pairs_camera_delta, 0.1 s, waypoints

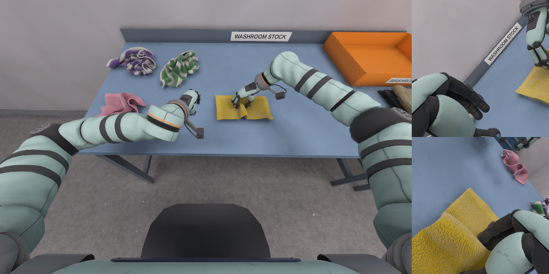R 152 -134 597, -1 48 88, -100 -1 0, 28, tips 12 15 105, 17 56 105, 3 56 105. L -36 -106 481, 12 8 99, -24 97 -5, 23, tips 13 -21 104, 18 -57 105, 3 -56 105. Base. Head 0 49. Camera 1274, 0 -49 -87

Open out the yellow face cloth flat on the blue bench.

R: position x=+1 y=+2 z=+4 rotation rx=-0.2 ry=+0.0 rz=+0.0 grip=-18 thumb thumb_x=+1 thumb_y=+6 thumb_z=-1 index index_x=+0 index_y=-4 index_z=+0 middle middle_x=+0 middle_y=-4 middle_z=+0 | L: position x=+0 y=-1 z=+0 rotation rx=+0.1 ry=-0.2 rz=+0.1 grip=+1 thumb thumb_x=+0 thumb_y=+1 thumb_z=+0 middle middle_x=+0 middle_y=-1 middle_z=+0 | base forward=+0 left=+0 turn_left=+0.0
